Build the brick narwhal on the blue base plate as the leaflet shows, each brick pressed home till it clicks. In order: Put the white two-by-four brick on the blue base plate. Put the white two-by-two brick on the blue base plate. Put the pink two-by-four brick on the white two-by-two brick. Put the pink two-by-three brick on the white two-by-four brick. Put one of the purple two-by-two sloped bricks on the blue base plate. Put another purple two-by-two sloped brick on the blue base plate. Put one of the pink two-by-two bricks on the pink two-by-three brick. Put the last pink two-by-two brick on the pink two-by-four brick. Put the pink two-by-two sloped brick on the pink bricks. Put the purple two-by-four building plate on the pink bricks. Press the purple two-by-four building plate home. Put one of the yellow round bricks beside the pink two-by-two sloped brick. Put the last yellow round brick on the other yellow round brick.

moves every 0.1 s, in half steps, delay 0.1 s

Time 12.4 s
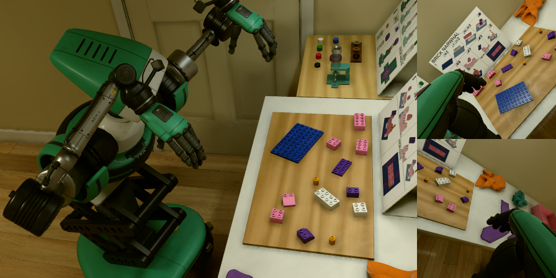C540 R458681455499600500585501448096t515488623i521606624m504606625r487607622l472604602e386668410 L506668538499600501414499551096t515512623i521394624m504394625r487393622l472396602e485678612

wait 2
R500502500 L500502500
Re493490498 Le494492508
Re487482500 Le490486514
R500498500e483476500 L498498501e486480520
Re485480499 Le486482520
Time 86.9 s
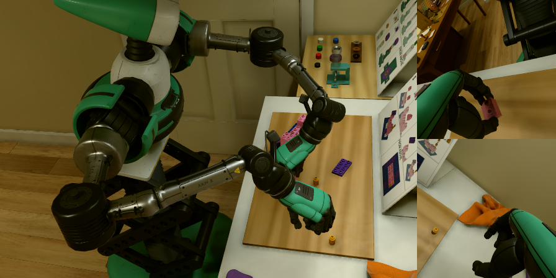C540 R527702409500600500597500476027t515518625i515575626m506544574r490541566l478539559e423653387 L523724473501600500594499534026t515474624i524433625m506433625r490459561l479460556e519671555

L514470571499410503500e491480645
L514480571501412502500r500499497l500499498e478480637
L514484571500412500500e467476626
L516488571500412500500e459474614
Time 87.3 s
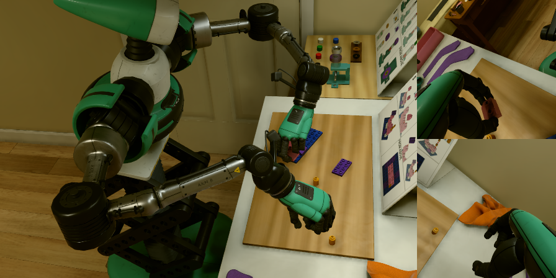C540 R527702409500600500597500476027t515518625i515575626m506544574r490541566l478539559e423652387 L526717488501600501555499584026t515474624i523433625m507433625r491459558l479460553e518667586

L513492569499412503500r499499499l500499499e453474601
L513496569499412503500
L513502569501412502500
L515506569501412502500r500499499l500499499
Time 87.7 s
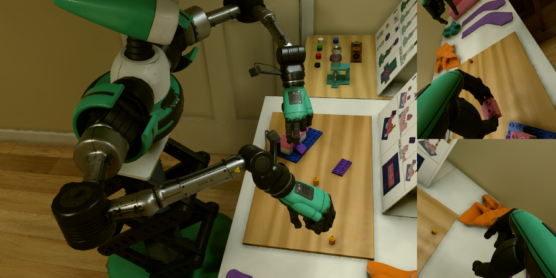C540 R527702409500600500597500476027t515518625i515575626m506544574r490541566l478539559e423652387 L529716503500600501494499600026t515474624i523433625m507433625r490458557l478459552e508662608

L515512569500412500500
L516524564502418499500
L513534557503428501500
L510540535503454501500
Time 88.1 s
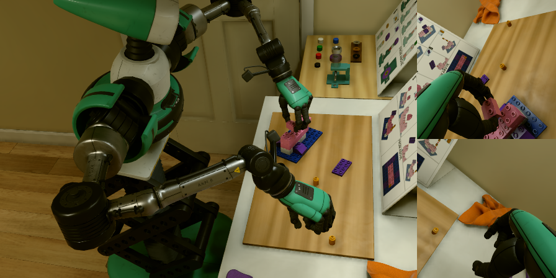C540 R527702409500600500597500476027t515518625i515575626m506544574r490541566l478539559e423652387 L532718517500600501437499578026t515474624i523433625m507433625r490457556l478458551e499662619

L505540515502480499500e501508497
L501528504
hold
hold
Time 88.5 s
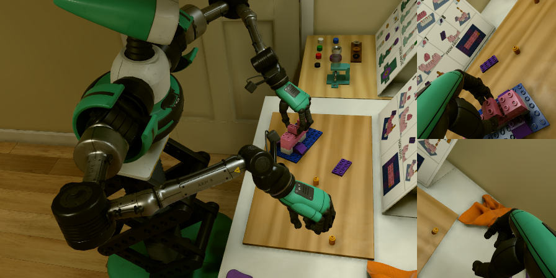C540 R527702409500600500597500476027t515518625i515575626m506544574r490541566l478539559e423652387 L533726522499600501422499562026t515474624i523433625m507433625r490457556l478458551e498664620

hold
hold
L495504498498498501500
L492508496496498501500
L492510496
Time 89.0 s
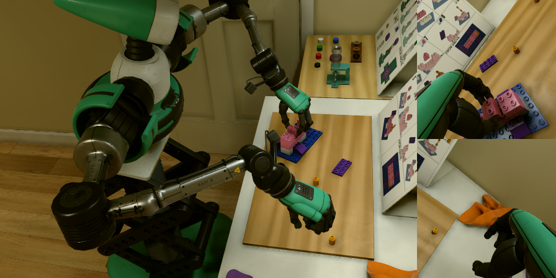C540 R527702409500600500597500476027t515518625i515575626m506544574r490541566l478539559e423652387 L533726521499600501422499562026t515474624i523433625m507433625r490457556l478458551e498664620

L495510498
L497508499
L499506498
hold
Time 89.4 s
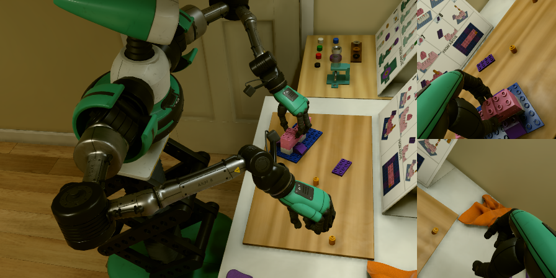C540 R527702409500600500597500476027t515518625i515575626m506544574r490541566l478539559e423652387 L532728521499600500421499562026t515474624i523433625m507433625r490457556l478458551e498665620

hold
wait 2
L500508500
L500516500
L498520501
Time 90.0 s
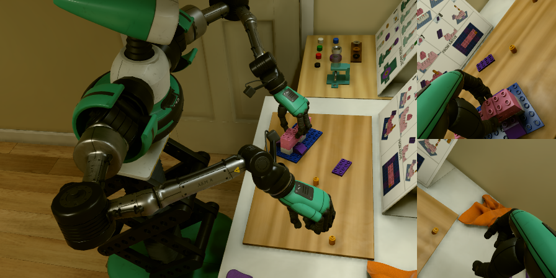C540 R527702409500600500597500476027t515518625i515575626m506544574r490541566l478539559e423652387 L532729521499600500422499562026t515475624i523434625m507434625r490457556l478458551e498665620

L501520502
hold
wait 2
L499508503t502487497i499506498m500506498
L498502501t500499500i500500501m500500501
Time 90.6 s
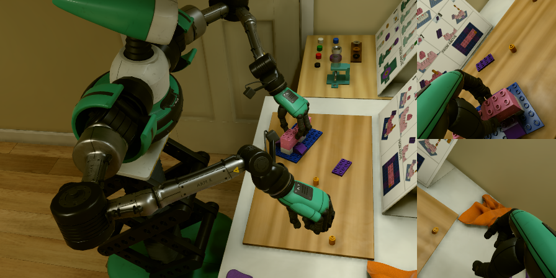C540 R527702409500600500597500476027t515518625i515575626m506544574r490541566l478539559e423652387 L532730521499600499422500562026t515475624i523434625m506434625r490457556l478458551e498666619

L498500501t500501500i500499500m500499500
L498500501t500501500i500499500m500499500
L498494501t500502499i500498499m500498499
L498482501t500502500i500498500m500498500
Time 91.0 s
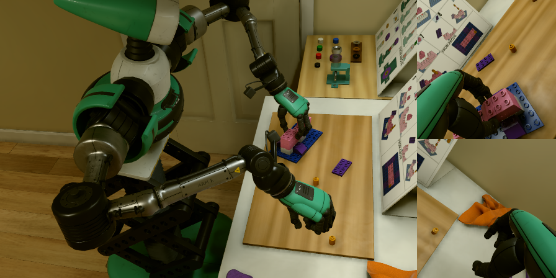C540 R527702409500600500597500476027t515518625i515575626m506544574r490541566l478539559e423652387 L532729521499600500422499562030t515477624i523432625m507432625r490457556l478458551e498666620

L500458500t500506500i500493500m500493500r500500503l501502502
L500444500t500504500r500501504l500501502
L501458502t500502500r500502507l500501504
Ll500501503
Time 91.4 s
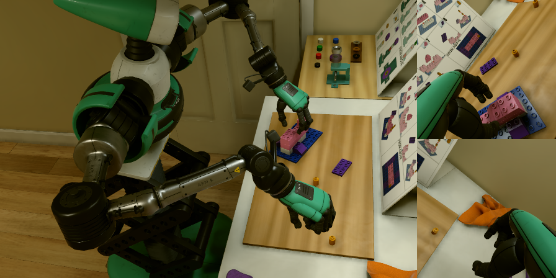C540 R527702409500600500597500476027t515518625i515575626m506544574r490541566l478539559e423652387 L532724521499600500422499562038t515481624i523427625m507427625r490458557l478459552e498664620

L500498500r500500503l501503504
Lr500500502l501502503
Lr500500502l501501503
hold
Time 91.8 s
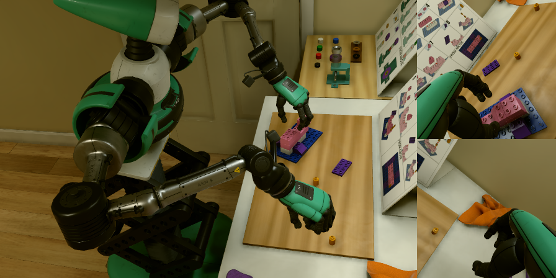C540 R527702409500600500597500476027t515518625i515575626m506544574r490541566l478539559e423652387 L532720521499600500421499562042t515482624i523425625m507424625r490459564l479462557e497663620

Lr500500502
L498500501l500499501
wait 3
Lt500501501i500498501m500501500
Lt500507502i499491502m499509497
Lt500518501i495481501m498525480
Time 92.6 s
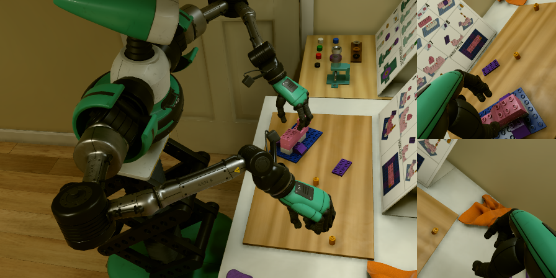C540 R527702409500600500597500476027t515518625i515575626m506544574r490541566l478539559e423652387 L532720521499600500421499562043t515482624i523423626m507425625r490459566l479461559e497663620

Lt500525499i493478499m499530459
Lt501523497i494480496m501520459
Li496489497m501506476
Lm501502491
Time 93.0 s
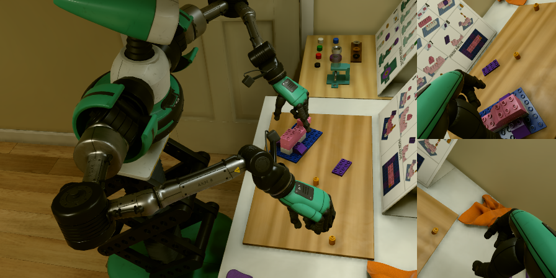C540 R527702409500600500597500476027t515518625i515575626m506544574r490541566l478539559e423652387 L532720521499600500421499562066t515509624i516398625m506457582r490459566l479461559e497663620

Lm500500495
hold
L501498497t500494502i500502501m500499497
L516496486t500487502i500507502
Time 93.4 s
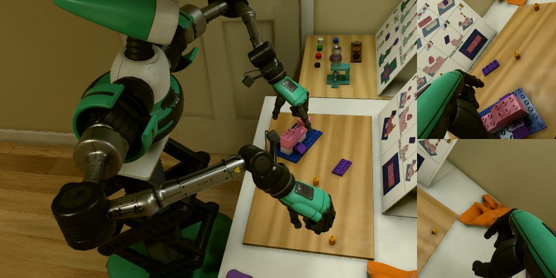C540 R527702409500600500597500476027t515518625i515575626m506544574r490541566l478539559e423652387 L532720521499600500421499562071t515512623i515395624m506457575r490459566l479461559e497663620

L536492469t500485500i500511501e531490468
L558496448499500498500t500488497i500513500e547490448
L576502431t500491492i500511494
L586518424t500490486i500511487
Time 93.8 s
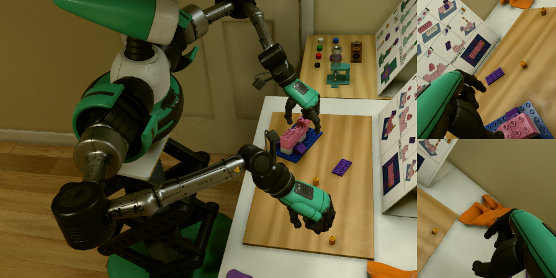C540 R527702409500600500597500476027t515518625i515575626m506544574r490541566l478539559e423652387 L541720513499600500422499562047t516495623i515409625m506456574r490459566l479461559e503662614

L591528420t500490486i501511484
L581546428t500495491i501508488
L568560438t500496495i500503494e531524424
L546566461t500499500i500499501
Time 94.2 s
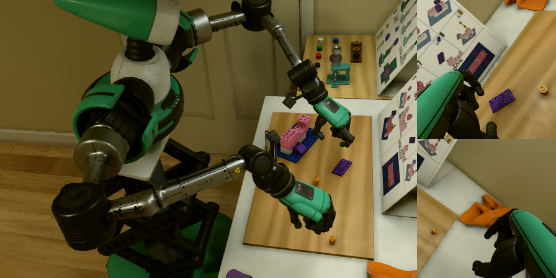C540 R527702409500600500597500476027t515518625i515575626m506544574r490541566l478539559e423653387 L558727498499600500422499562030t516485608i516423608m506456574r490459566l479461559e515665596

L524560479t501494499i501504499m500500498r500500498l500500499
L510540492t500499499i500502499m500501500r500501500l500500501
L504518499t501495498i501506497m500500499r500500498l500500499
Lt500502499i500499500m500500501r500500501l500500501
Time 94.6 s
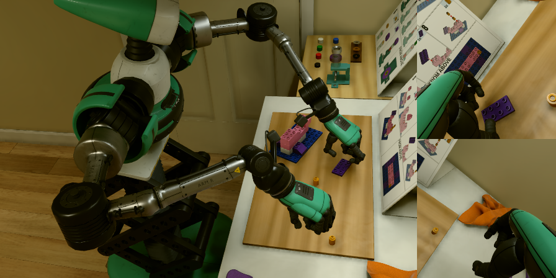C540 R527702409500600500597500476027t515518625i515575626m506544574r490541566l478539559e423652387 L563737493499600500422499562024t516481607i516425607m506457573r490460566l479461559e517670588

Lt500502500
hold
L498512501
L498528501
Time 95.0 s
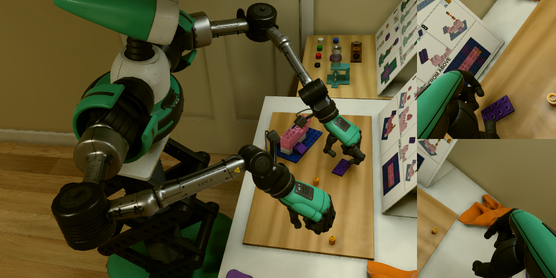C540 R527702409500600500597500476027t515518625i515575626m506544574r490541566l478539559e423652387 L563738493500600500422500562026t516482606i517425607m506457574r490459566l478461560e517670588

L498538501
L500538500t500499500i500501500
L500524500t500495500i500505500
hold
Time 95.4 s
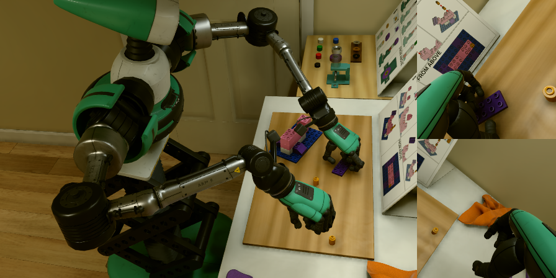C540 R527702409500600500597500476027t515518625i515575626m506544574r490541566l478539559e423652387 L563745493500600500422500562026t516482606i517425607m506457574r490459566l478461560e517674587

L500500500i500504501
Li500504501
Lt501499500i501505500
Lt501498500i501505500
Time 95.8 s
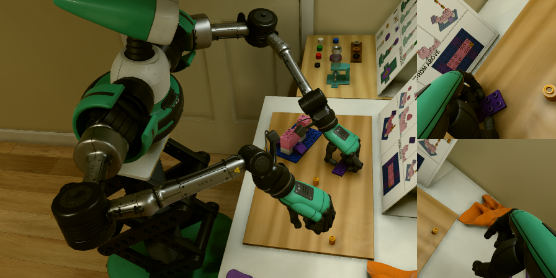C540 R527702409500600500597500476027t515518625i515575626m506544574r490541566l478539559e423652387 L563746493500600500422500562018t516477606i517431608m506457574r490459566l478461560e517674587

Lt501496500i501505500
Lt499500500i500501500
Lt499498499i500503499m500500499r500500498l501500498
Lt500496498i501505497m500500497r500500497l501500497
hold
Lt501495499i501506498m500500497r500500497l501500497
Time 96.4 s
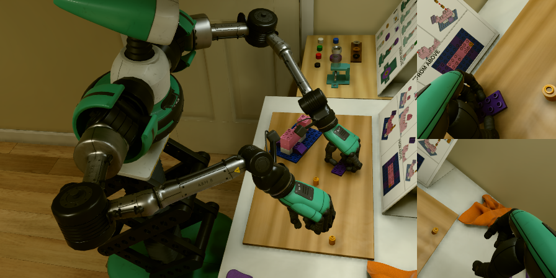C540 R527702409500600500597500476027t515518625i515575626m506544574r490541566l478539559e423652387 L563746493500600500422500562016t517476606i517433608m506456573r490459565l479461559e517674587

L500500500m500500497r500500497
Lm500500497r500500497l500500498
Lm500500497r500500497l500500498
L500494500
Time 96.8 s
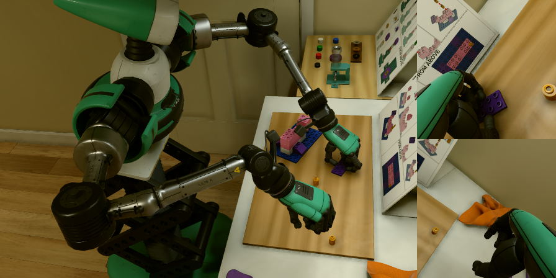C540 R527702409500600500597500476027t515518625i515575626m506544574r490541566l478539559e423652387 L563746493500600500422500562015t517475607i518433608m506456569r490460561l479461555e517674587

L500484500m500500497r500499497l500499498e503486501
L498472501
L497462503500504500500t500495498m500500497l500499498
L496452512500514500500m500499498r499499498
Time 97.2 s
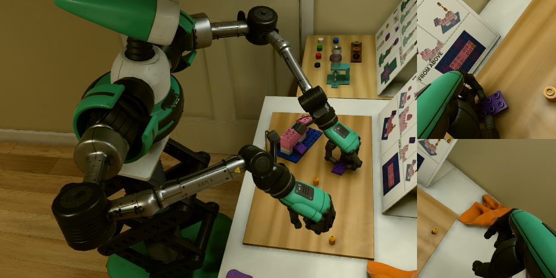C540 R527702409500600500597500476027t515518625i515575626m506544574r490541566l478539559e423653387 L563743493500600500422500562015t517475607i517433608m506456565r490459558l479460553e517672587

L491444524500524500500
L483442544500544500500
L473444562500564500500m500499499r500498499l500499499
L470452572501574502500
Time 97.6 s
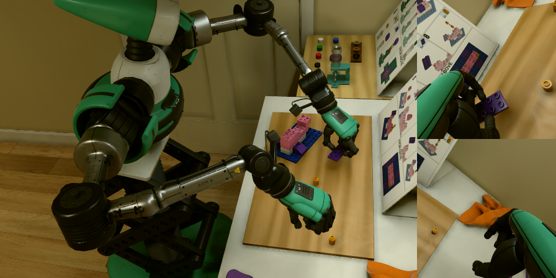C540 R527702409500600500597500476027t515518625i515575626m506544574r490541566l478539559e423653387 L561734497500600500430500572016t517475607i517433608m506455563r490458556l479459551e515667595

L471462574501578502500
L469474576499582503500
L467480577499582503500e478508533
L467486577501582504500e486504520
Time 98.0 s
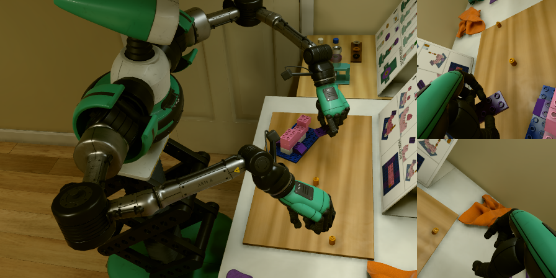C540 R527702409500600500597500476027t515518625i515575626m506544574r490541566l478539559e423653387 L555724512500600500476500597016t517475607i517433608m506455563r490457556l478458551e508666608

L467490577501584504500e493504509
L469498574501580504500
L472504567501572504500
L481516549503552503500
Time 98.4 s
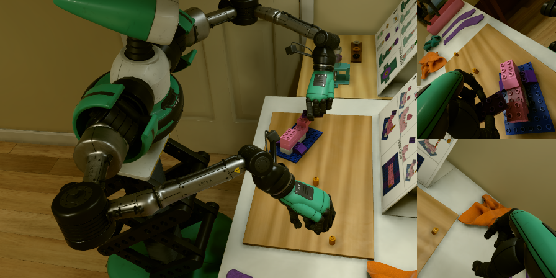C540 R527702409500600500597500476027t515518625i515575626m506544574r490541566l478539559e423652387 L548722529499600500541500591016t517475607i517433608m506455563r490457556l478458551e505667611

L490528525503528501500
L494526508
L499512503
hold
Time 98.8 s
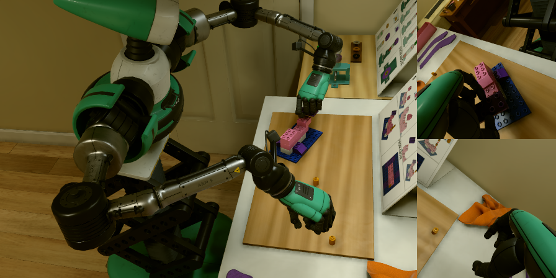C540 R527702409500600500597500476027t515518625i515575626m506544574r490541566l478539559e423652387 L545726536499600501562500579016t517475607i517433608m506455563r490457556l478458551e506669611

hold
L500506500514504510500
L500514500526508519500
L501514497520506514500
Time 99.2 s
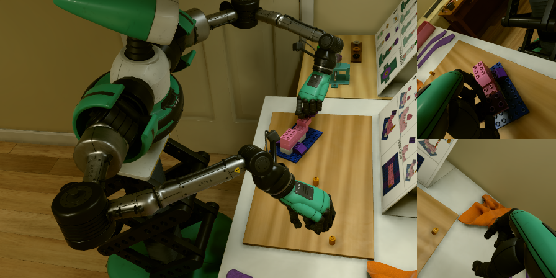C540 R527702409500600500597500476027t515518625i515575626m506544574r490541566l478539559e423652387 L545726536498600502562500579016t517475607i517433608m506455563r490457556l478458551e507669609

L500508500
L499502503
hold
hold
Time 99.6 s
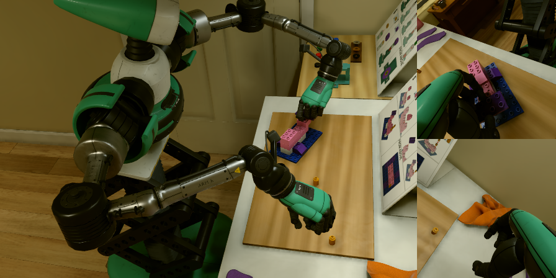C540 R527702409500600500597500476027t515518625i515575626m506544574r490541566l478539559e423652387 L545728536490599513565496576016t518475607i517433608m506455563r490457556l478458551e510670604

hold
L499504498
L499506498
L497506499
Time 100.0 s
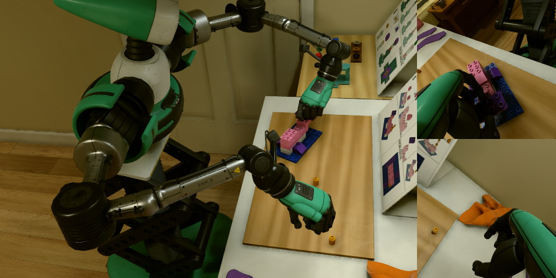C540 R527702409500600500597500476027t515518625i515575626m506544574r490541566l478539559e423652387 L545729537490599513565496576016t518475607i518433607m506455563r490457556l478458551e510670604

Lt499496498i500504499
L500502500t500498499i500501500
L501498502t500501500i500499501
Li500498500
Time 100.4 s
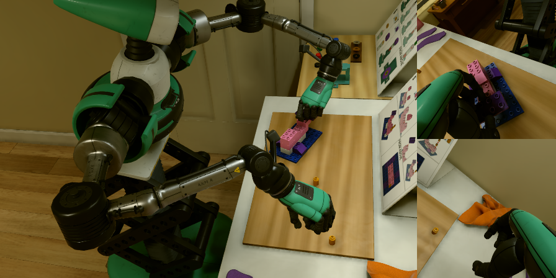C540 R527702409500600500597500476027t515518625i515575626m506544574r490541566l478539559e423652387 L545729537490599513565496576016t518476607i517433607m506455563r490457556l478458551e510670604

Lt500503500i500498500
L500498500t500503500i500497500
L500496500t499505500i499494500m500501502r500501502l500501501
L500492500t499505499i499493500m500502506r500502504l500501503e502490499
L500484500t499503499m500502507r500504505l501502506
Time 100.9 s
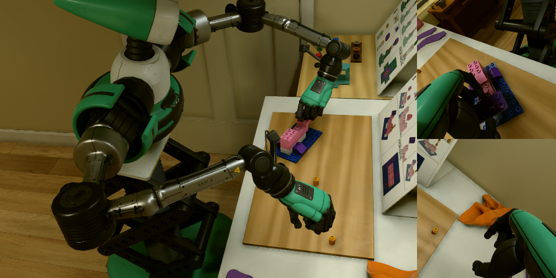C540 R527702409500600500597500476027t515518625i515575626m506544574r490541566l478539559e423652387 L545728537490599513565496576022t517480607i517429607m506455563r490457556l478459551e510670604

L501468504m500501507r500502506
L506458513497500497500m500500505r500500504l500500502
L519460531489498493500m500499504r500499503l500500502
L531470546483496489500r500500502l501501502
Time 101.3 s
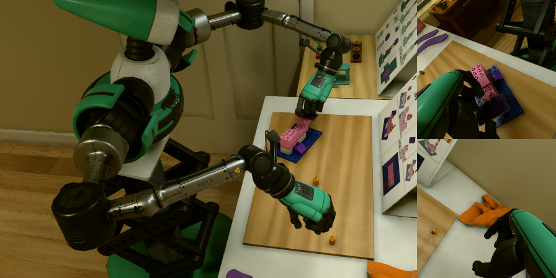C540 R527702409500600500597500476027t515518625i515575626m506544574r490541566l478539559e423652387 L546723538491599513564496576027t517482606i516424607m506457572r490460563l479461556e510667605

L533484552485496486500r500500502l501501503
L528492545487498488500r500500502
L517496526491500493500
hold
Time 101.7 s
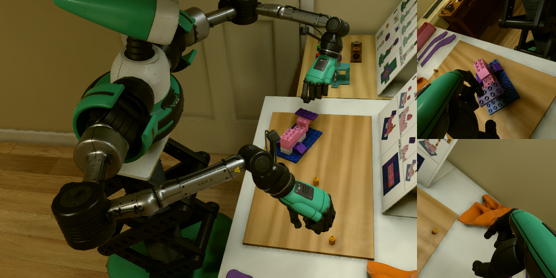C540 R527702409500600500597500476027t515518625i515575626m506544574r490541566l478539559e423652387 L552719547499600502563499578027t517482606i516424607m506456574r490460565l479461559e505667612

hold
hold
hold
Lt500501504i500497506m500501505
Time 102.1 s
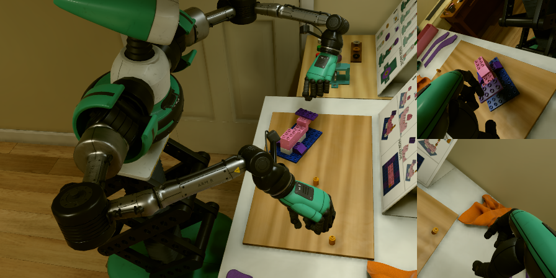C540 R527702409500600500597500476027t515518625i515575626m506544574r490541566l478539559e423652387 L553718548501600500563500578027t517482606i516424607m506456574r490460566l479461559e504667613

Lt501508512i501487514m499496522
Lt501518516i502477516m498473543
Lt496526512i504476509m500448544
Lt498521505i505488503m501445526
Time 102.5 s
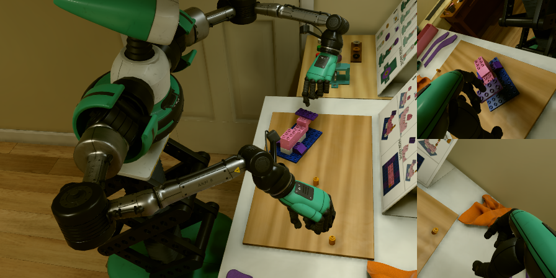C540 R527702409500600500597500476027t515518625i515575626m506544574r490541566l478539559e423652387 L553718548501600500563500578046t518491619i517409622m505451599r490460566l479461559e504667613

Lt500510500i505497500m502466506
Lt501504499i504498500m501484499
hold
hold
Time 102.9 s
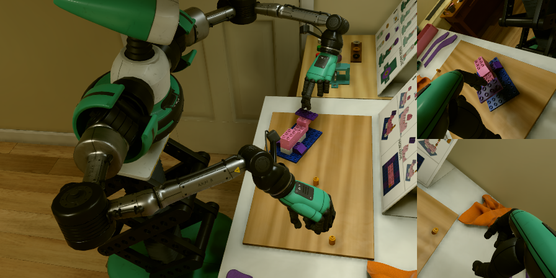C540 R527702409500600500597500476027t515518625i515575626m506544574r490541566l478539559e423652387 L553718548501600500563500578096t516511623i524395624m506396625r490460566l479461559e504667613

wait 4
L500502500
L501512502
L501522502
L498526501e500500500
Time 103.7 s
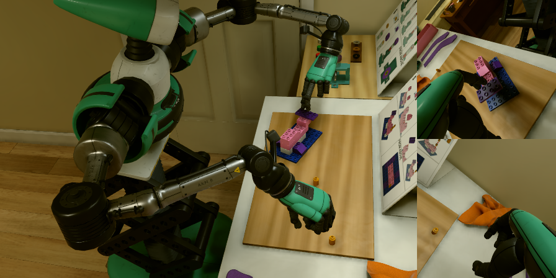C540 R527702409500600500597500476027t515518625i515575626m506544574r490541566l478539559e423652387 L553719548501600500563500578096t516512623i524394624m506394625r490460566l479461559e504667613

L497522497
L497514499
Lm500499501
L500510500
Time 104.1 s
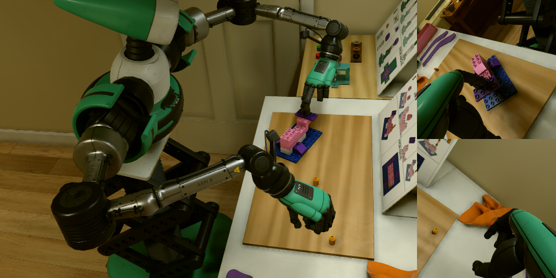C540 R527702409500600500597500476027t515518625i515575626m506544574r490541566l478539559e423652387 L553723548500600499563500578096t516512623i524394624m507395624r490460566l479461559e504667613

L500508500504500501500
hold
Lm499498501
hold
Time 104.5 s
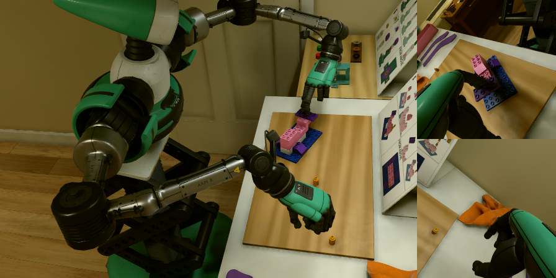C540 R527702409500600500597500476027t515518625i515575626m506544574r490541566l478539559e423652387 L553723548499600499563501578096t516512623i524394624m507394625r490460566l479461559e505668612

hold
Lm499498501
hold
hold
hold
Lm499497501
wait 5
Lm499496500
hold
hold
hold
Lm499497499
hold
Lm499499500
hold
Lm500500501
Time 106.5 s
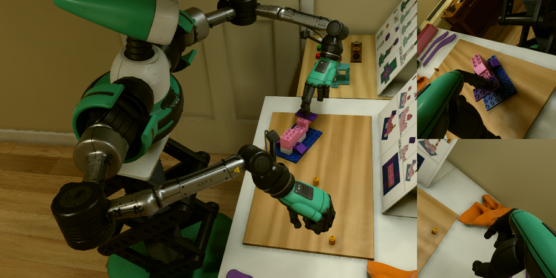C540 R527702409500600500597500476027t515518625i515575626m506544574r490541566l478539559e423652387 L553723548499600499563501578096t516512623i524394624m506391625r490460566l479461559e505668612

Lm500501501
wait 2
Lm500502501
hold
Lm500503501
hold
Rt500498500i501504500m500500503
Rt500489501i501514501m499503519 Lm500503502
Rt500478500i504520501m498523542 Lm500504502
Rt500475498i506521499m500546544
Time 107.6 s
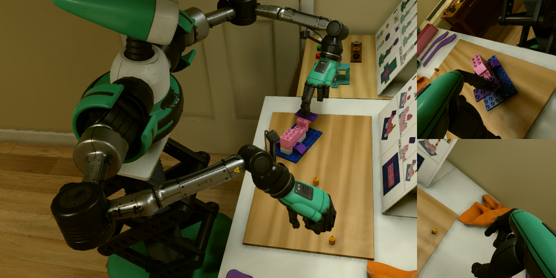C540 R527702409500600500597500476038t515511626i516585627m506544587r490541566l478539559e423652387 L553723548499600499563501578096t516512623i524394624m506392625r490460566l479461559e505668612

Rt500481497i505515498m500558529
Ri505510498m502534510
Rm501520501
Lm501504501
